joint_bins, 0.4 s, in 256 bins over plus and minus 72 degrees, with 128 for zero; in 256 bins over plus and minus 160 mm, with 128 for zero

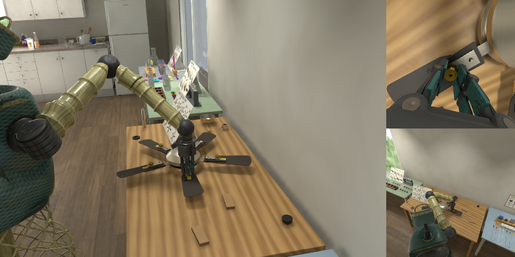R joints 113 -16 -48 107 -104 51 16, 663 -470 862, 0 0 -100, 100 -6 0, 23. Torso joints 663. Base. Camera -517 -1375 1708, 75 54 -39, 58 -82 -4

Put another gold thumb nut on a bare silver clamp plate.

123 124 122 128 133 134 206 33 128 128 128 128
